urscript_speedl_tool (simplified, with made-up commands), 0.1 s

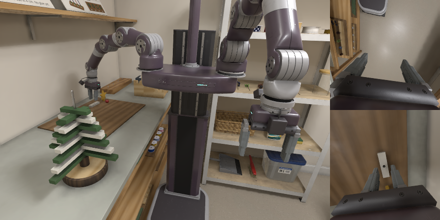R -499 466 1279, -7 100 2, -94 -8 32, 34. L 262 291 413, 0 100 0, 98 0 -21, 94. Base. Camera 531, 1 39 92, 100 -2 0

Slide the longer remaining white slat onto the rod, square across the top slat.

right: speedl(in_tool([0.003, -0.008, 0.035, 0.00, 0.00, 0.00]), a=5)
right: rq_move(163)
left: speedl(in_tool([0.000, 0.000, 0.000, 0.00, 0.00, 0.00]), a=5)
left: rq_move(0)
set_base([0.000, 0.000, 0.00])
